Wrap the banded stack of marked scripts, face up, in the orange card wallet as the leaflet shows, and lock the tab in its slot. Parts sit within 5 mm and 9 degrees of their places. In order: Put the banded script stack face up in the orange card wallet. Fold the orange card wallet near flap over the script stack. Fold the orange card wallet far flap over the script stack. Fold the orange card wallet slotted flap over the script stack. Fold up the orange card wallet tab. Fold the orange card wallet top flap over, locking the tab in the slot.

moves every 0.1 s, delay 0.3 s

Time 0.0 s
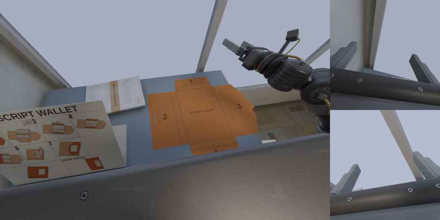C559 R565574365458507590587531539110e638603268 L366536321477529593597501524110e414465254

hold
R500497500 L500497500
R500491500e500491500 L500490500e500491500
R500482500e500482500 L500482500e499482500
R500474499e501475501 L500475499e501476500
R499472499e503471503 L500473499e506476500
R500475500e502475501 L500475500e503477500
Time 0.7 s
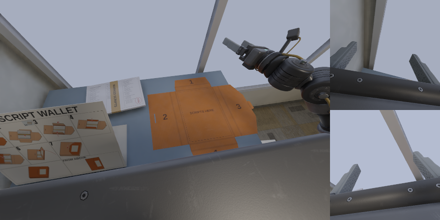C559 R565574365457507590587531539110e638603269 L366535321477529593597501524110e415464254

R500478500e500478500 L500478500e500478500
R500481500e498482498 L500481500e496479500
R500488500e496490496 L499488500e492483501
hold
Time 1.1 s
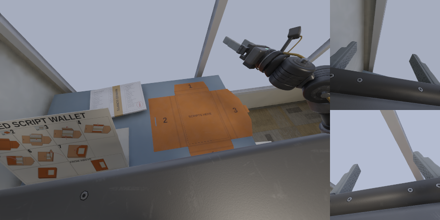C559 R565573365457507590587531539110e638601269 L366534321477529593597501524110e416464254

hold
hold
hold
hold
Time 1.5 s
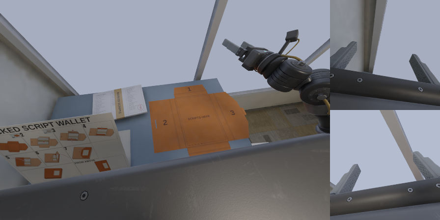C559 R566574365457507590587531539110e638604268 L366536321477529593597500524110e414465255

R493504498497498502500 L497496505501500504500
R485510496494495504500 L493492512501499509500
R478515496492494504500 L490488521502498514500
R476518496491494504500 L490485526503498517500
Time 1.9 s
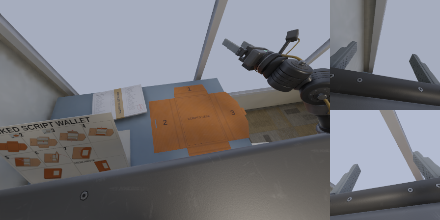C559 R565575365456508590586532539110e638603269 L365535322476528593597502524110e414465255

R474519495491494505500 L491483528504498519500
R473519494492494505500 L491483526504498519500
R473518493492494505500 L492483525504498519500
R474519493492494504500 L494482525504497519500e512511521
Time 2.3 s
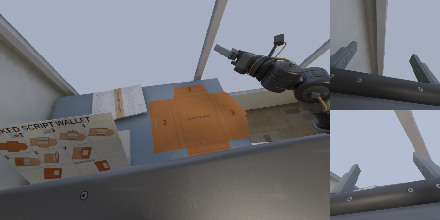C559 R555582363448515584580543541110e636603273 L362530331468518593593523527110e419468264

R474519494492494504500 L496483524505497519500e512510521
R474519494492494505500 L497483523505498519500
R474519494492494505500 L498484522505498519500
R473518494492494504500 L499484520505497519500
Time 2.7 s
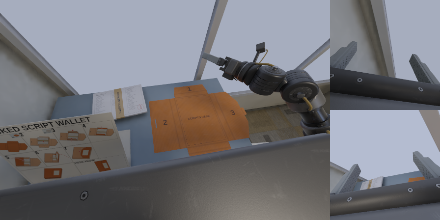C559 R544590360441520578574553542110e632607277 L359522342462503593583545532110e424472274

R473518493491494504500 L500485518504497519500
R474518493492494505500 L501485517504497519500
R475519493492494505500 L502485516505498518500
R474519493492494504500 L503486514505498518500
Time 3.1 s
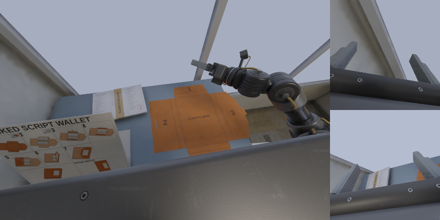C559 R533597358433525570566563541110e626612281 L359516350461486591567564538110e429477283

R474518493492494504500 L503487512504497519500
R474518494492494505500 L503487511504497519500
R474518493491494505500 L505487510504497519500
R474518493491494505500 L505487508504497519500
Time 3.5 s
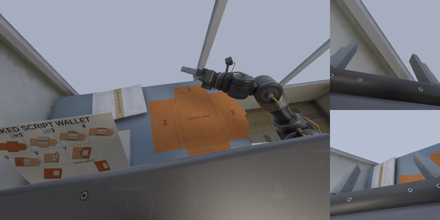C559 R522605355426527561558571539110e620617283 L360510357464470588547576545110e431483290

R475518493492494504500 L505487506504497519500
R474518493492494504500 L506488505503497519500
R474517494492494504500 L506488504503497519500
R474517493492494505500 L506489502503497519500
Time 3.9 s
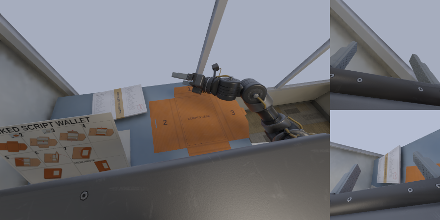C559 R512612353419528552550579535110e614621285 L362505360469458585526583550110e434488295

R474518493492494505500 L507488501502498519500
R475518493492495505500 L508488501502498518500
R475517493492494504500 L509488500502497519500
R475517493492494504500 L508488499502497519500
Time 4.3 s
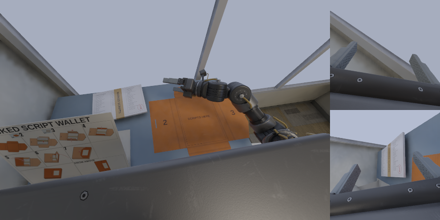C559 R500620350413528540541587529110e604627287 L365500361481446582498584554110e439499304

R474517493492494505500 L508489498501497519500
R474518493492495505500 L508489498500497519500
R475518494492494504500 L510488498500497519500
R477518495492494504500 L510487497500497519500
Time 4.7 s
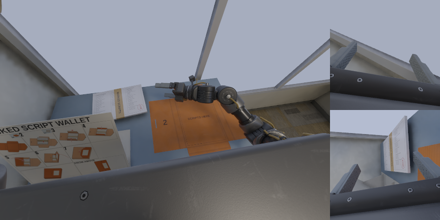C559 R489628348408526530533592522110e596631288 L368495361493441580473579556110e440505308

R478518495492494504500 L510488497500497519500
R480519495492495505500 L510487496499497519500
R484517497492495505500 L510487496499496518500
R487514498492495504500 L511487496498496518500
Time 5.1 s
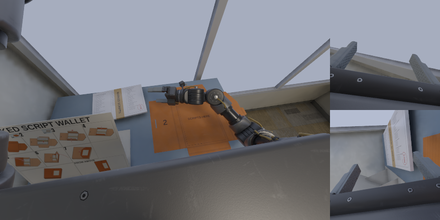C559 R479635346404522519525596513110e588633289 L372490360506441580450568554110e442511311

R491510499495496502500 L512486496498496519500
R494509499 L512486496498495519500
R497505500 L511486495498495518500
L511486495498495516500
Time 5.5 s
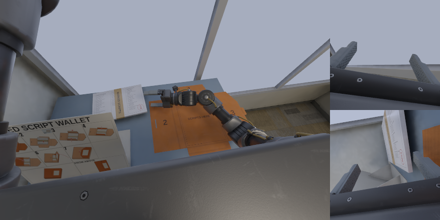C559 R473641345402518510518598505110e582634291 L377485359517446583431553549110e442516313

L507491497498497511500
L503496499
hold
hold
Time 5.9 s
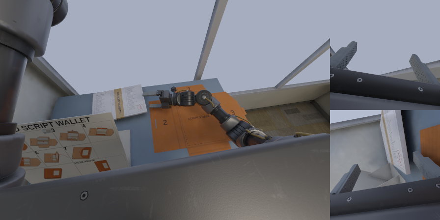C559 R473643345402518510519598505110e581634292 L381479357523454586417537542110e443519314

hold
R487502502
R475504504
R469505504e471503504
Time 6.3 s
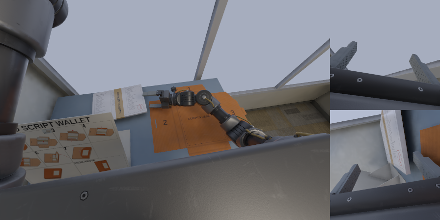C559 R473643345402518510519598505110e582634291 L381479357523454586417537542110e443519314

R471504504500501500500e474503503
R477502502e480501502
R484501501
R492500500
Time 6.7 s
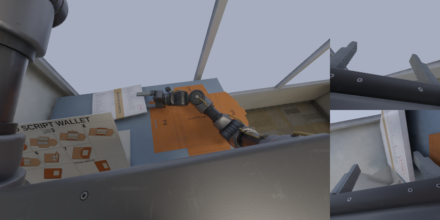C559 R463644346402518510518598505110e574635293 L381479357523454586417537542110e443519314

hold
hold
R501500500500500500460
R501500500500500500460
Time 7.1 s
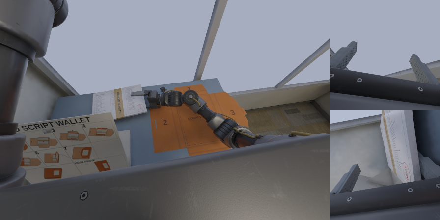C559 R457645347402518510518598505110e568635294 L381479357523454586417537542110e443519314

R500500500500500500460
R500500500500500500460
R499499500500500500460
R499499500500500500460
R500499500500500500460
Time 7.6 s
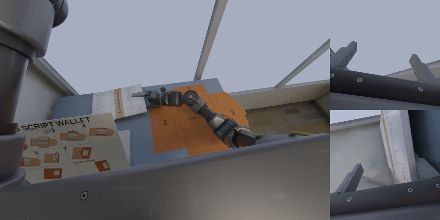C559 R457645347402518510519598504082e568635294 L381479357523454586417537542110e443519314

R500499500500500500460
R500499500500500500468
hold
hold
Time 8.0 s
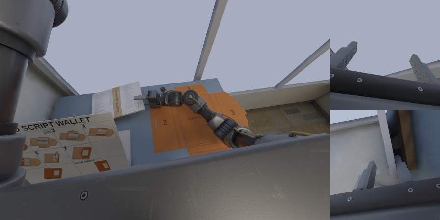C559 R457645347402518510519598504032e568635294 L381479357523454586417537542110e443519314

hold
R500499499
R500494499
R500487500
R501476500
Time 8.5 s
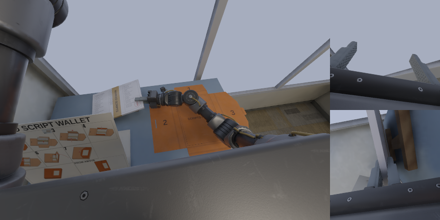C559 R457645347402518510519598505011e568635294 L381479357523454586417537542110e443519314

R500468500501500503500
R500467499
R500471499
R500482500
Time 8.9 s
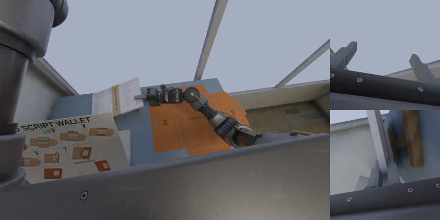C559 R458639347403521510522598504011e569634296 L381480357523454586417537542110e443519314

R500492500
hold
hold
hold
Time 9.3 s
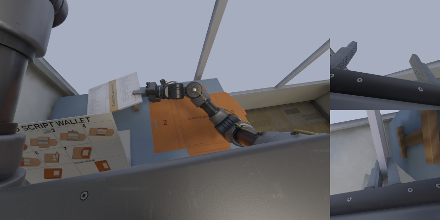C559 R458630347403520511521598505011e569632299 L381480357523454586417537542110e443519314

R500498499500500504500
R501497499 L501499499500499501500
R506494499500500505500 L506493497499497507500
R514490499500500506500 L511486495498494514500
R522486497499501508500 L514482494497493517500
R528482497499501507500 L515481494497492517500
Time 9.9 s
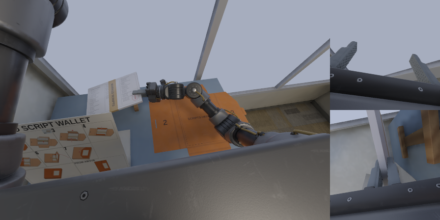C559 R458630347402518510519598504011e570632298 L381479357523454586416536542110e443520314

R533479497499501507500 L516480493498491517500
R538476497500500507500 L516479492498490516500
R542474496500500507500e531499489 L518478492498490516500
R544473496499501507500e532497489 L519476492499489516500
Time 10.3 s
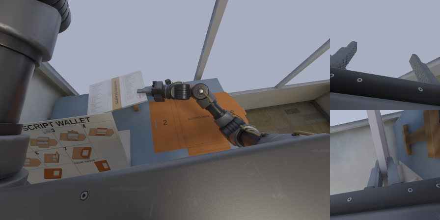C559 R467624346401512511512599503011e579633295 L386472355523464590406516531110e443524316

R544472496499501507500e533495488 L521475492500489515500
R545472496499501507500e533493487 L523473491502488515500
R545473495499501507500e532492485 L527472490503488514500
R545474494499501507500e532492483 L530471489505487513500
